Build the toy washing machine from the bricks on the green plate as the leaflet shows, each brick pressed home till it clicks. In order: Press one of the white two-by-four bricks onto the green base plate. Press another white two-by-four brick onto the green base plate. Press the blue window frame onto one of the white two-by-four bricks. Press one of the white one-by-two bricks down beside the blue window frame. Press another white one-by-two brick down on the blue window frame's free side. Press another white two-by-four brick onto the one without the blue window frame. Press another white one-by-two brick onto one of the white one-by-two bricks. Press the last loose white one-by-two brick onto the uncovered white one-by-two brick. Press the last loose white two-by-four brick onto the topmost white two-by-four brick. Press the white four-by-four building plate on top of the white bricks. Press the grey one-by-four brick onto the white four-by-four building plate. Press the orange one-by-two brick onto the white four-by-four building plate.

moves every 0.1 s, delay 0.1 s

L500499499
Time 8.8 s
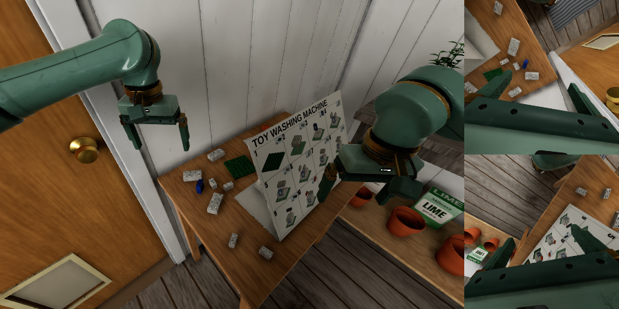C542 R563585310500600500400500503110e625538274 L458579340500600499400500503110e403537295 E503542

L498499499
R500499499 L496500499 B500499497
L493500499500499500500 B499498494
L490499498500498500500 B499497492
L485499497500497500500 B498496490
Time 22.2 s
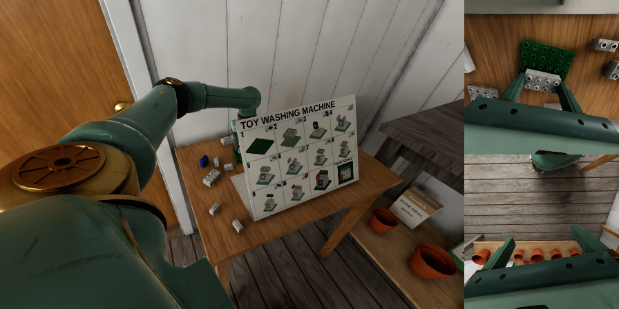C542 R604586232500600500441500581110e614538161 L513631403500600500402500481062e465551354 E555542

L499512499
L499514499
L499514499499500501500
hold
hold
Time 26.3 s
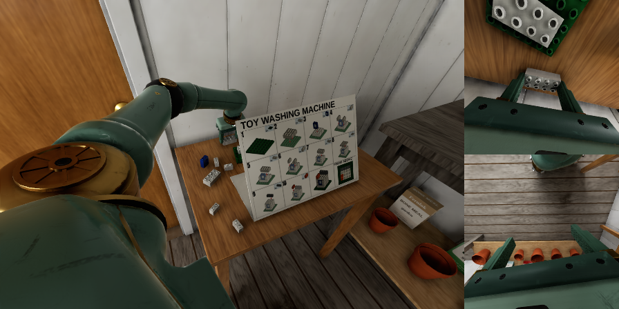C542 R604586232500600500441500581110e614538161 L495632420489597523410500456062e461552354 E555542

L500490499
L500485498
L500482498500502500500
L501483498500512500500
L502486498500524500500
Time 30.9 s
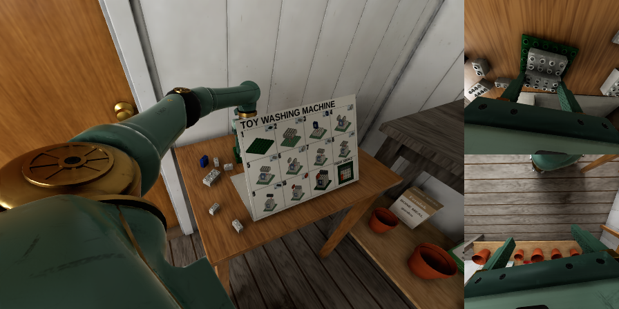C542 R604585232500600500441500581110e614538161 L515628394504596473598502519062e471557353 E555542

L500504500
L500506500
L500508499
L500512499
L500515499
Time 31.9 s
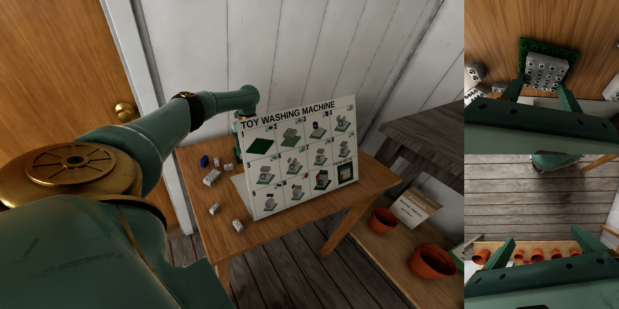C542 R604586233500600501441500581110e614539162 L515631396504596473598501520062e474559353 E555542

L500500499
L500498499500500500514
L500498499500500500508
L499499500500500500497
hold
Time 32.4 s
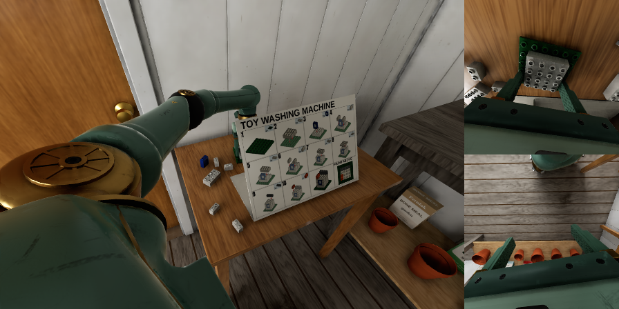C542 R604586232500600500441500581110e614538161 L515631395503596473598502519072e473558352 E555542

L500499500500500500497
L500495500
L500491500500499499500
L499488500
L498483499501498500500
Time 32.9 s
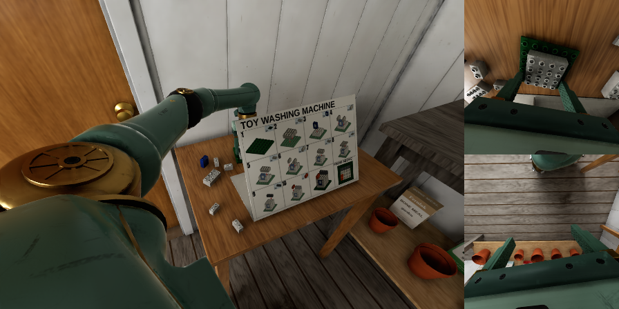C542 R604586232500600500441500581110e614538161 L515628395504596473598501520072e472557352 E555542

L491473498503490501500
L480467495506481501500
L463475491507475502500
L449488486507473503497
L443495484507471504509
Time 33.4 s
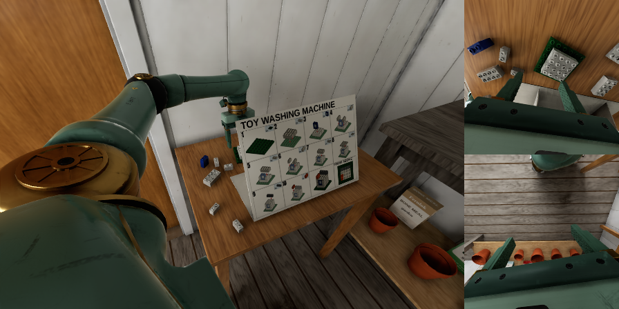C542 R604586233500600500441500581110e614538161 L504616392507598484589501547072e452549353 E555542

L441496483507471505497
L444498484506473505500
L450502486504476505497
L465511490503480505500
L480517494502485504497
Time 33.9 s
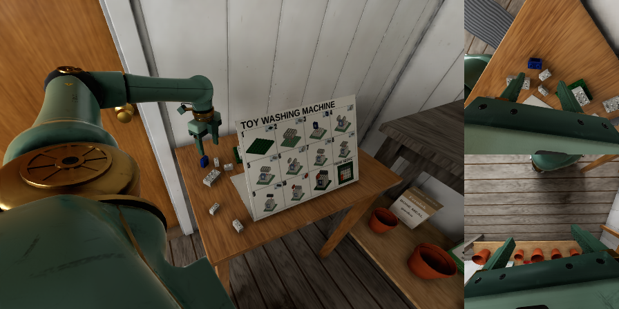C542 R604586233500600500441500581110e614538161 L477616384503600498557500582064e423542341 E555542

L491513498501492502500
L497505499500497501497
L499500500
L500499500500501500497
hold
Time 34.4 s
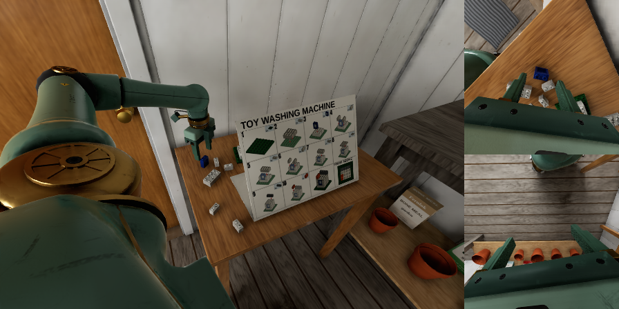C542 R604586233500600500441500581110e614538161 L473620383500600500548500588055e420541340 E555542

L500500500500500500497
hold
L499500499500500500497
hold
L500501499500500500497
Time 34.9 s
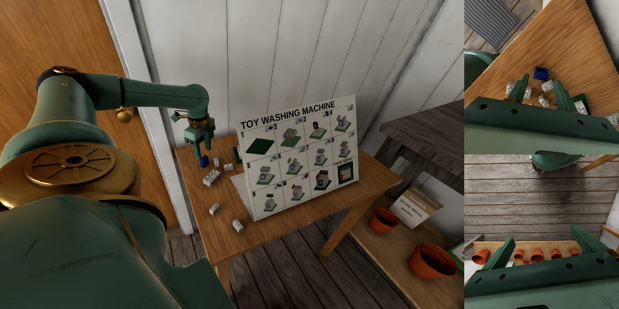C542 R604586232500600500441500581110e614538161 L473621383500600500548500588049e420541340 E555542

L501506499
L501510498500501500500
L500512498
L499512499
L500512500
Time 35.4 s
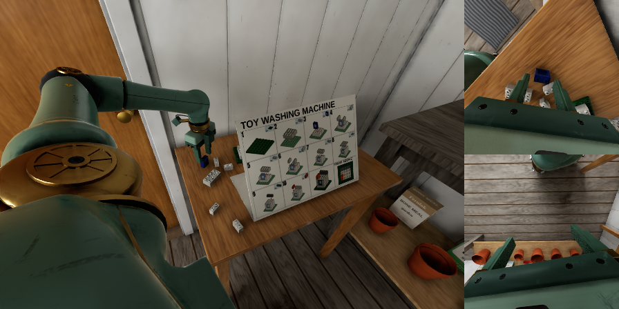C542 R604586233500600500441500581110e614538161 L474625382500600500549500587046e421542340 E555542

L500512500
L500511500
L500509500
L500506499
L500503499500500500460
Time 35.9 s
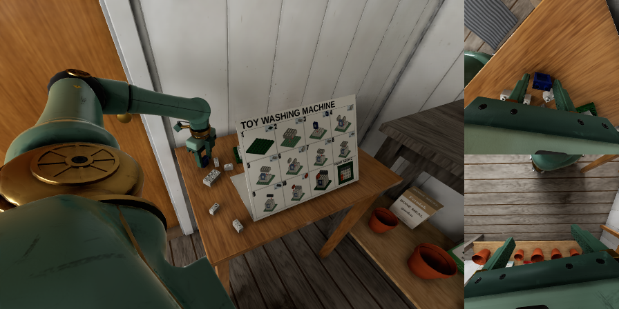C542 R604586232500600500441500581110e614538161 L474631382500600500549500587046e423543342 E555542

L500501500500500500460
L499500500500500500460
L499499500500500500490
L499498500500500500490
L500494500500500500490
L500489499
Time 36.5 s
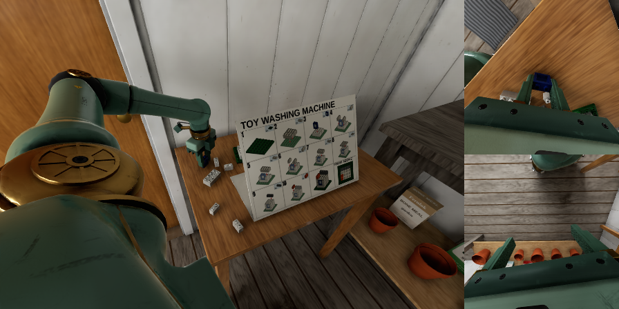C542 R604586232500600500441500581110e614538161 L474631382500600500549500587031e423543342 E555542

L500484499
L503478500500503500500
L512469503500512500500
L524468506500521500500
L541479509500526500500
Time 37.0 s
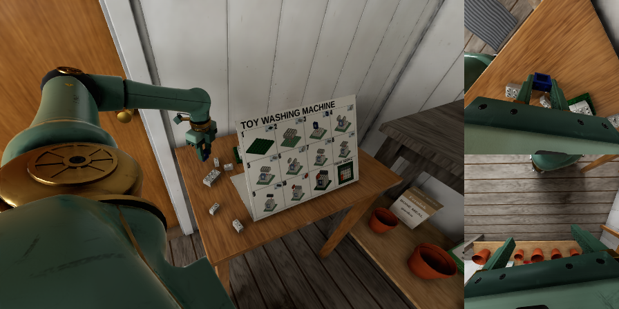C542 R604586233500600500441500581110e614538161 L476621383500600500555500583031e422542341 E555542

L552491512500527500500
L557495513500528500500e549508522
L556494513501527500500
L553494512502526500500
L544501509501522500500
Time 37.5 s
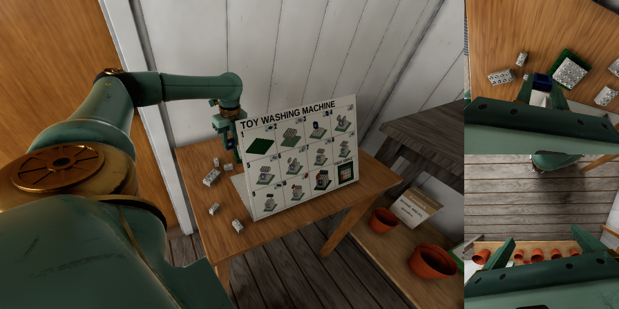C542 R604586232500600500441500581110e614538161 L501614389500600499588501547031e442545350 E555542

L530510507501517500500
L516514504501512499500
L506512501500507499500
L501507500500504500500
hold
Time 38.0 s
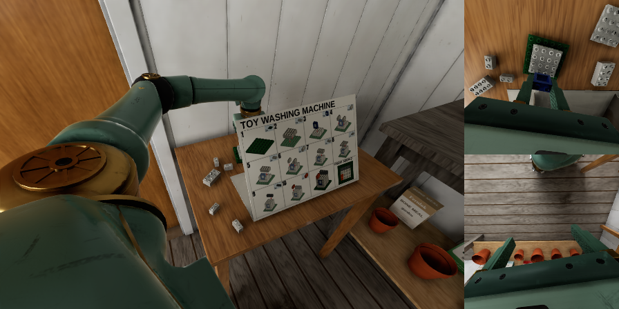C542 R604585232500600500441500581110e614538161 L515618393500600499598500520031e456549353 E555542

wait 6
L499499500
hold
hold
L500503499500500499500
L500507500
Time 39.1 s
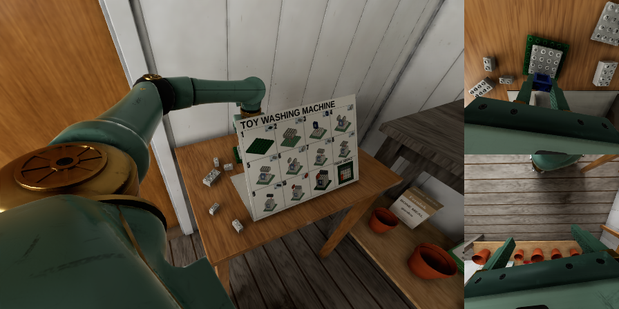C542 R604586232500600500441500581110e614538161 L515619393500600500598500519031e456549353 E555542

L500509500
L500508500
L500506499
L500505499
L500506500
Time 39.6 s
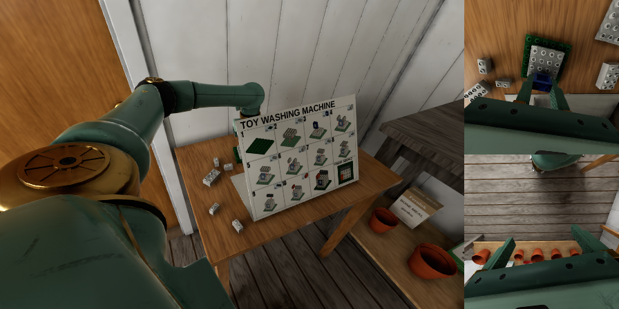C542 R604585232500600500441500581110e614538161 L515623393500600499598500519031e457551353 E555542

L500507500
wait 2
L499502500500499500509
L499500500
hold
L500500500500500500514
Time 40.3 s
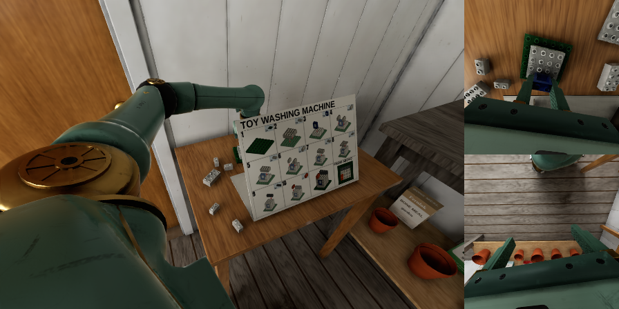C542 R604586232500600500441500581110e614538161 L515625393500600500598500520031e457552353 E555542

L500500500500500500509
hold
hold
L499498499
L499493499
L499487499
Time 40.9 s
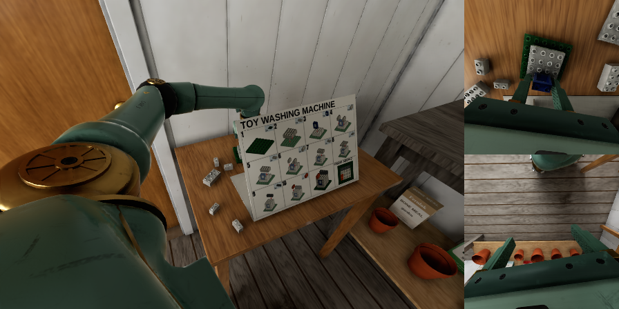C542 R604585232500600500441500581110e614538161 L515625393500600500598500520040e457552353 E555542

L500480499500501500500
L500474500500500500500
L499463499500496500500
L498453499500492500506
L497445497500490500500
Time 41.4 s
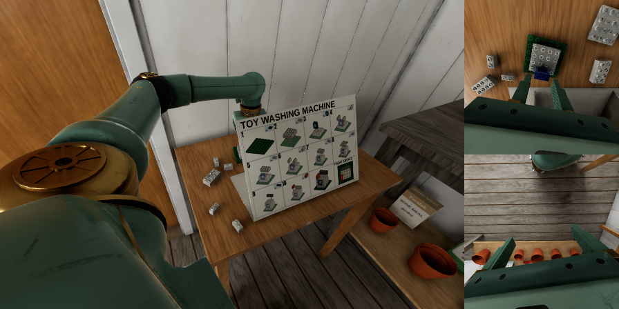C542 R604586232500600500441500581110e614538161 L515613392500600500598500521040e455548353 E555542

L494441495499489500500
L490441492499489500500e491477499
L485443488499488501500
L476449482500488501500
L468459476500489500500
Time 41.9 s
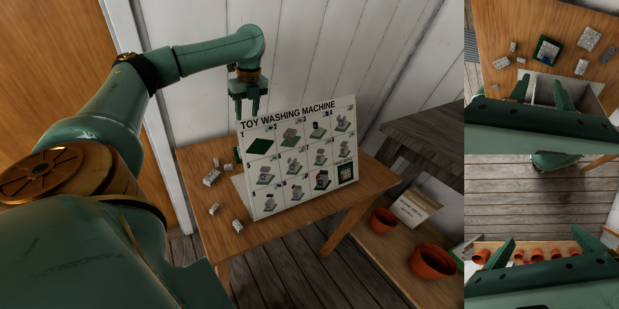C542 R604586233500600500441500581110e614538161 L511584389501600500592499540046e449538352 E555542

L459474470499489500500
L453489467499488501500
L450505469499488501500
L451518473498489501500
L456531474498489501500
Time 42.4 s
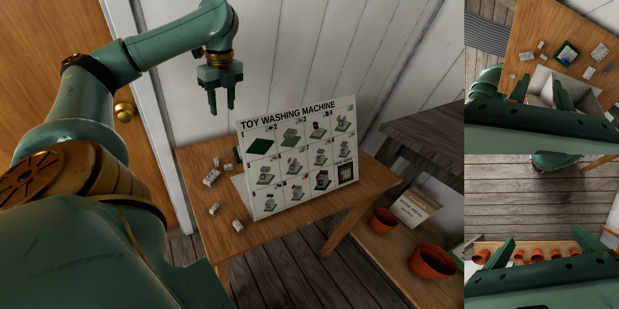C542 R604586233500600500441500581110e614538161 L491573374501600501582498558046e427538344 E555542

L465540473499488501500e462516472
Re500502500 L481543468499488500500e472515476
L495543462499489500500
L507540457499489500500
L514539456499489500500
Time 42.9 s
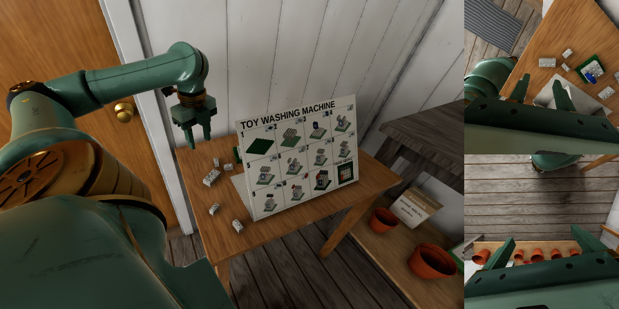C542 R604586233500600500441500581110e614539161 L477592358500600500568499574046e410546331 E555542

L519538457500491500500
L519539459500493500500
L516540464
L513540472499499499500
L509535482
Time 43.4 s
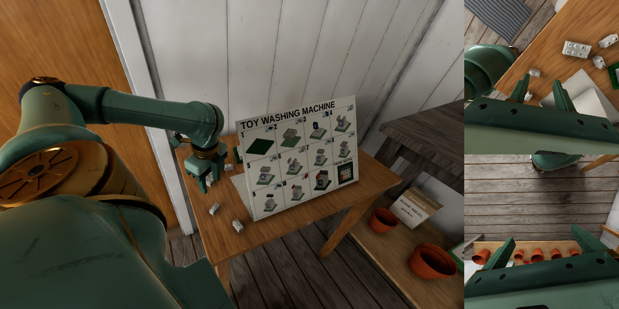C542 R604586233500600500441500581110e614539161 L486613337499600501556500583046e415544336 E555542

L505528490
L502515496
L501505499
hold
hold
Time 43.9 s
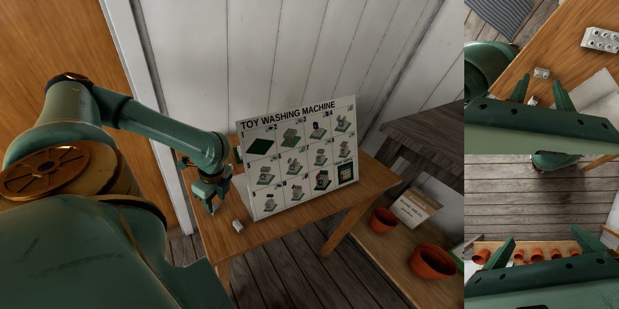C542 R604586233500600500441500581110e614539161 L489625332500600500556500583046e422545341 E555542

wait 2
L499504499
L498508499
L499511499
L500511499
L500510500
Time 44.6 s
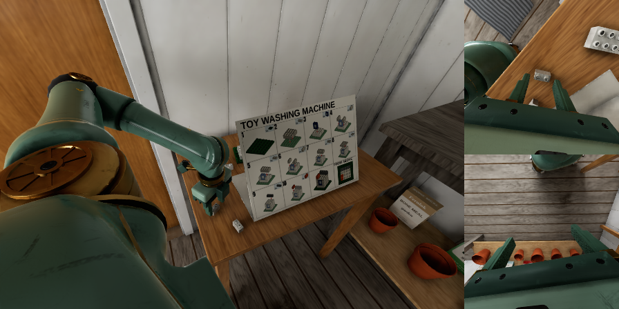C542 R604586233500600500441500581110e614539161 L488629332500600500556500583046e422545341 E555542

L500509500
L500506500
L500504500500500500460
L499502499500500500460
L499500499500500500469
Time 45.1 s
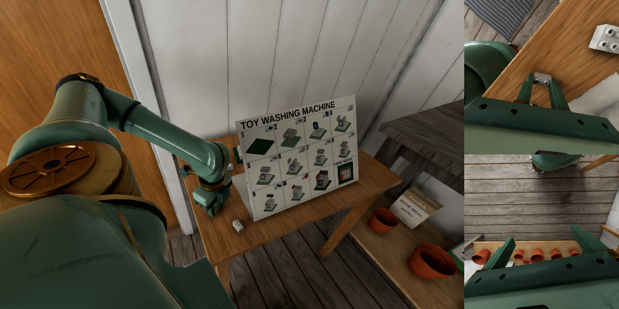C542 R604586233500600500441500581110e614539161 L488633332500600500556500583031e425545343 E555542

hold
hold
L500496500
L500491500
L500485500
L499479500500499500500
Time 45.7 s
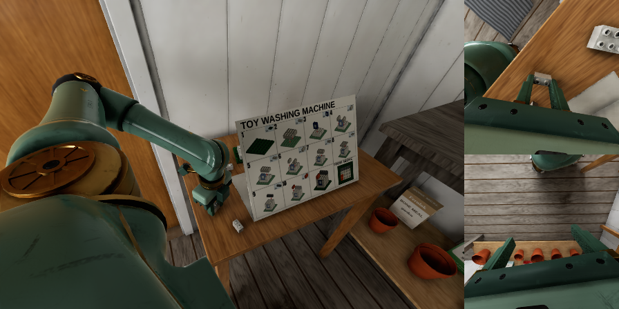C542 R604586233500600500441500581110e614539161 L488630331500600500556500583030e424545342 E555542

L499466501500494500500
L499454504500489500500
L498445509500485500500e484500488
L496442516500484500500e487501490
L494444525500483501500e492501494
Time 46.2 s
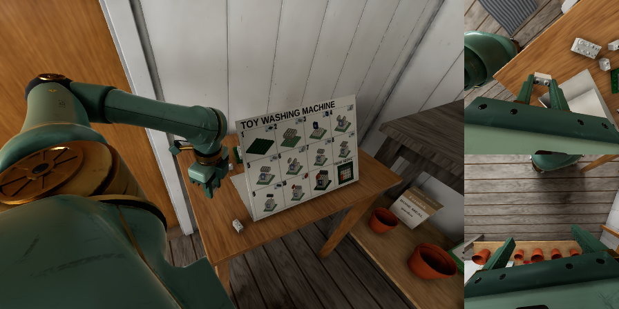C542 R604586232500600500441500581110e614539161 L488608334501600500541499591030e416543337 E555542

L492449533500483501500e497498498
L491457542500483501500
L491463549500483500500
L493470554500483500500
L499477557500483500500
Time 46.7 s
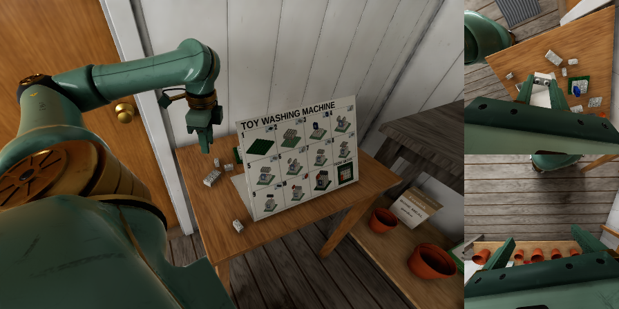C542 R605586233500600500441500581110e614539161 L483585355501600500512500599030e414543335 E555542

L511487557500483501500
L524496554501483500500
L537508546501485500500
L546516537502489500500
L552520531502494500500
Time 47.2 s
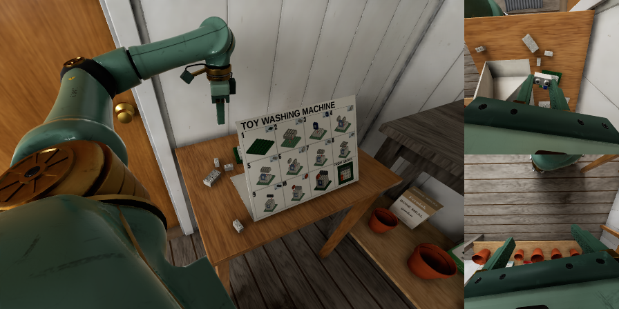C542 R605586233500600500441500581110e614539161 L494583382500600498484502599030e429539345 E555542

L554521528
L551525524
L545531520
L532540514
L518546508
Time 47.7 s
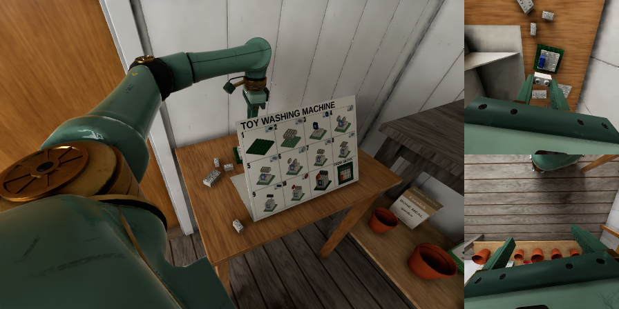C542 R604586233500600500441500581110e614539161 L519597395499600499481501598030e457540354 E555542

L507541503
L502531501
L501519500
L500511500
L500504500
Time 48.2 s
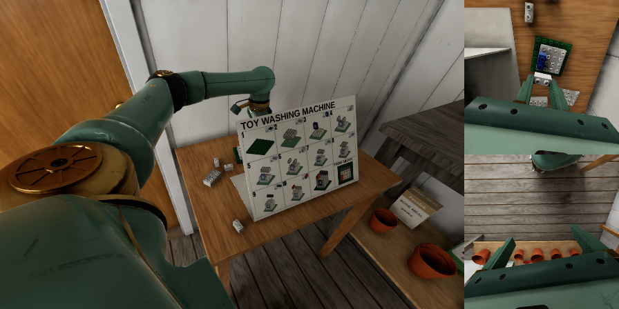C542 R604586233500600500441500581110e614539161 L522613396500600500481500598030e464548354 E555542

hold
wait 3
L501502500
L501506501500499500500
L501514501e504502500
L501519500
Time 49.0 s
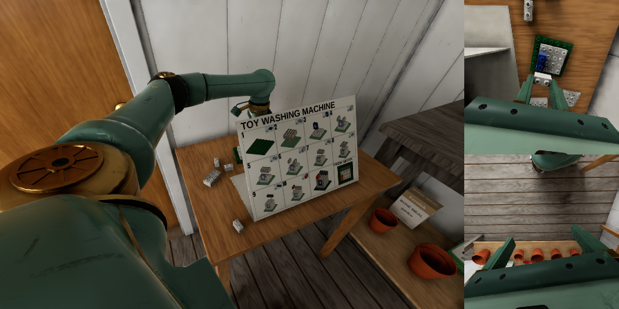C542 R605586233500600500441500581110e614539161 L522615397500600500480500598030e465549354 E555542

L500518500
L499515500
L499510500
L499506499
hold
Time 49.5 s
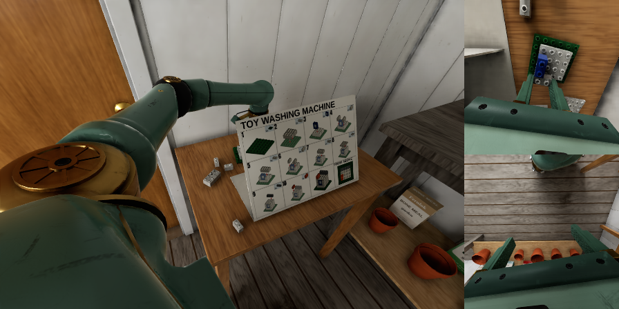C542 R604586233500600500441500581110e614539161 L522623397500600500480500598030e466551354 E555542

L499500500
L500500500
hold
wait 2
L499501499
L499502499
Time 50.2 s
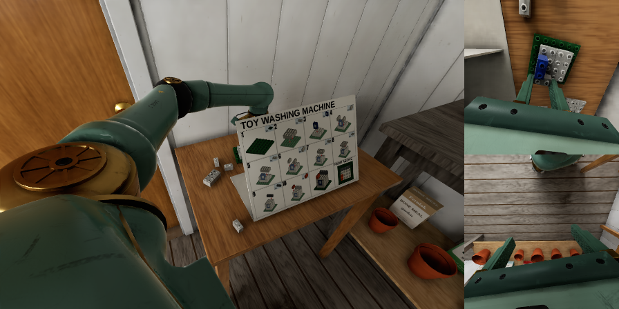C542 R604586233500600500441500581110e614539161 L522624397500600500480500598030e466551354 E555542

L499503500
L499504500
L500506500
L500507500
L500507499
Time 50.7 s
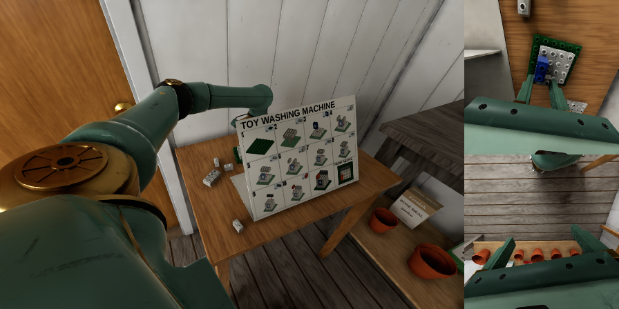C542 R604586233500600500441500581110e614539161 L522626397500600500480500598030e467552354 E555542

hold
L500505499500500501500
hold
hold
L500502500500500500509
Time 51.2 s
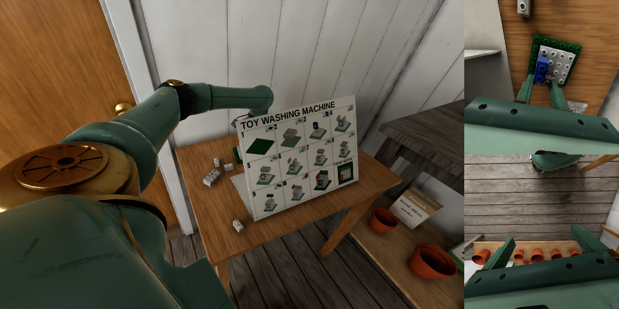C542 R604586233500600500441500581110e614539161 L522627397499600500479499598030e467553354 E555542

L500501500
L500500499
L499499499500500500515
L499499500500500500508
L500499500500500500497
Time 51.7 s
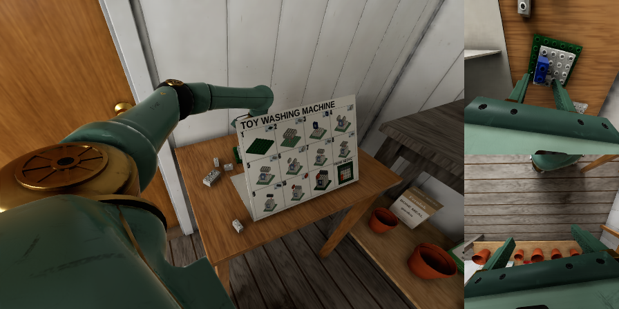C542 R604586233500600500441500581110e614539161 L522627397499600500479500598046e467552354 E555542

hold
L500498499
L499493500500500500497
L499485500
L499477500
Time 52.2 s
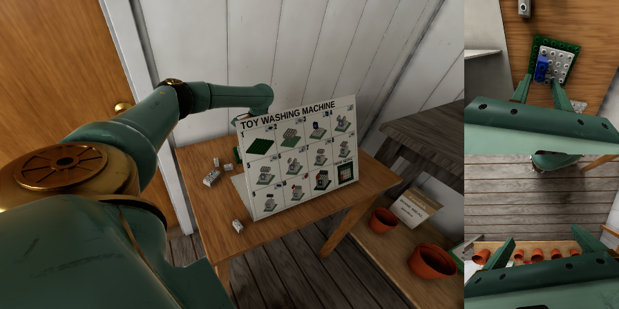C542 R604586233500600500441500581110e614539161 L522625397499600500479500598040e467552354 E555542

L498472499
L489470496500499500500
L477473493500499500506
L463489489
L453506485500499500500
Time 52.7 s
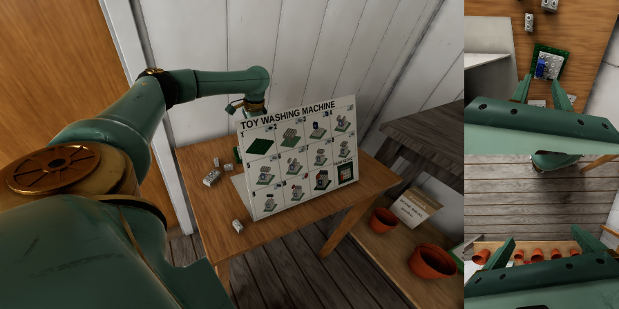C542 R604586233500600500441500581110e614539161 L516611395499600501479499598046e459546354 E555542

L447515483499499500500
L447515483499499499500
L450516484
L456518486499499500500
L470521491
